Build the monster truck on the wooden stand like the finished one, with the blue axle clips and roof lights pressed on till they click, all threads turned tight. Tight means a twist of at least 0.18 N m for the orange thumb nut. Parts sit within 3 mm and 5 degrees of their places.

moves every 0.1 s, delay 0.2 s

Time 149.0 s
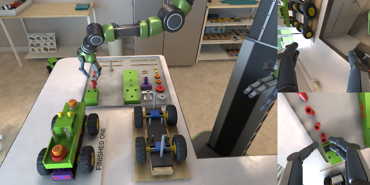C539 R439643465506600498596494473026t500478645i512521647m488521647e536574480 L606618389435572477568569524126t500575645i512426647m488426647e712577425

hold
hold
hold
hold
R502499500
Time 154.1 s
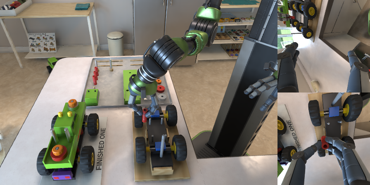C539 R506622376505600501600495504006t500488645i512512647m488511646e565579451 L607618389435572477568569524126t500575645i512426647m488426647e712577425

R507517492
R503509499
hold
hold
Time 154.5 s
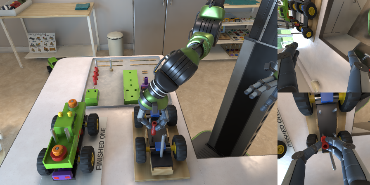C539 R512628368505600501600495507006t500488645i512512647m488511646e567577446 L607618388434572477568569524126t500575645i512426647m488426647e712577425

hold
hold
hold
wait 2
R499500502
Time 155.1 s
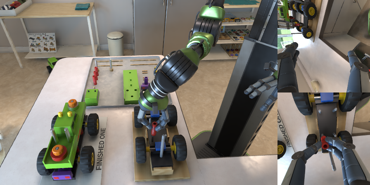C539 R512628368505600501600495507006t500488645i512512647m488511646e567577446 L607618388434572477568569524126t500575645i512426647m488426647e712577425

hold
hold
R500499502
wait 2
R499500501500501498500
